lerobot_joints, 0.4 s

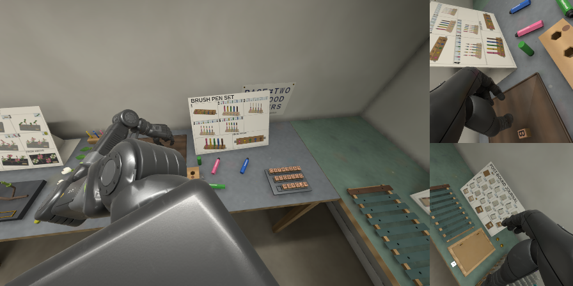R joints -7 119 22 99 109 -62 21, 441 -411 480, 0 0 -100, 100 0 0, 96, tips 15 -12 123, 21 106 124, 4 106 125, -13 107 122, -28 104 102. L joints -49 28 69 102 86 -73 -70, 104 605 106, 6 16 -98, -95 30 -1, 15, tips 15 -26 124, 15 -68 126, 6 -44 74, -10 -40 66, -22 -39 60. Torso joints 380. Base. Head 57 48. Camera 32 65 670, 37 55 -75, 83 -55 0
{"right_j1.pos": -7.3, "right_j2.pos": 119.4, "right_j3.pos": 22.1, "right_j4.pos": 98.7, "right_j5.pos": 108.7, "right_j6.pos": -62.5, "right_j7.pos": 20.9, "right_grip.pos": 100, "right_thumb_x.pos": 14.9, "right_thumb_y.pos": -12.0, "right_thumb_z.pos": 123.1, "right_index_x.pos": 21.1, "right_index_y.pos": 105.6, "right_index_z.pos": 124.2, "right_middle_x.pos": 3.9, "right_middle_y.pos": 106.3, "right_middle_z.pos": 125.3, "right_ring_x.pos": -12.5, "right_ring_y.pos": 106.7, "right_ring_z.pos": 121.6, "right_little_x.pos": -28.2, "right_little_y.pos": 104.4, "right_little_z.pos": 102.2, "left_j1.pos": -49.4, "left_j2.pos": 27.6, "left_j3.pos": 68.9, "left_j4.pos": 102.0, "left_j5.pos": 85.8, "left_j6.pos": -73.1, "left_j7.pos": -69.6, "left_grip.pos": 15, "left_thumb_x.pos": 15.1, "left_thumb_y.pos": -26.0, "left_thumb_z.pos": 124.3, "left_index_x.pos": 15.3, "left_index_y.pos": -68.0, "left_index_z.pos": 125.7, "left_middle_x.pos": 6.4, "left_middle_y.pos": -43.7, "left_middle_z.pos": 74.2, "left_ring_x.pos": -9.9, "left_ring_y.pos": -39.9, "left_ring_z.pos": 65.7, "left_little_x.pos": -21.6, "left_little_y.pos": -39.0, "left_little_z.pos": 59.6, "t1.pos": 380.0, "forward.pos": 0.0, "left.pos": 0.0, "turn_left.pos": 0.0, "pan.pos": 56.6, "tilt.pos": 48.4}

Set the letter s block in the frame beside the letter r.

{"right_j1.pos": -7.4, "right_j2.pos": 119.5, "right_j3.pos": 22.2, "right_j4.pos": 98.5, "right_j5.pos": 108.7, "right_j6.pos": -62.4, "right_j7.pos": 20.8, "right_grip.pos": 100, "right_thumb_x.pos": 14.9, "right_thumb_y.pos": -12.0, "right_thumb_z.pos": 123.1, "right_index_x.pos": 21.1, "right_index_y.pos": 105.6, "right_index_z.pos": 124.3, "right_middle_x.pos": 3.9, "right_middle_y.pos": 106.3, "right_middle_z.pos": 125.3, "right_ring_x.pos": -12.6, "right_ring_y.pos": 106.7, "right_ring_z.pos": 121.6, "right_little_x.pos": -28.2, "right_little_y.pos": 104.3, "right_little_z.pos": 102.2, "left_j1.pos": -49.9, "left_j2.pos": 27.2, "left_j3.pos": 75.0, "left_j4.pos": 84.1, "left_j5.pos": 88.9, "left_j6.pos": -73.2, "left_j7.pos": -82.6, "left_grip.pos": 16, "left_thumb_x.pos": 15.1, "left_thumb_y.pos": -25.4, "left_thumb_z.pos": 125.0, "left_index_x.pos": 15.2, "left_index_y.pos": -67.7, "left_index_z.pos": 125.7, "left_middle_x.pos": 6.4, "left_middle_y.pos": -43.8, "left_middle_z.pos": 74.4, "left_ring_x.pos": -9.9, "left_ring_y.pos": -39.8, "left_ring_z.pos": 65.7, "left_little_x.pos": -21.4, "left_little_y.pos": -39.1, "left_little_z.pos": 59.6, "t1.pos": 380.0, "forward.pos": 0.0, "left.pos": -0.1, "turn_left.pos": 0.0, "pan.pos": 56.5, "tilt.pos": 48.4}
